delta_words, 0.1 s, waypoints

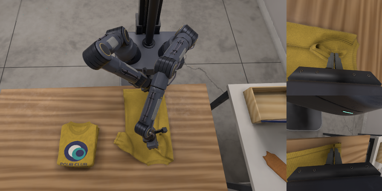R 156 1063 471, 56 82 11, 80 -57 16, 3. L 141 1059 122, 39 90 -20, 6 -24 -97, 3. Base. Camera 1892, 6 93 37, 100 -6 0

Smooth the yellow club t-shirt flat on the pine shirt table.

R left 5 down 1 tipaway 0 open 10 L left 1 down 1 tipleft 1 open 10 B500500500
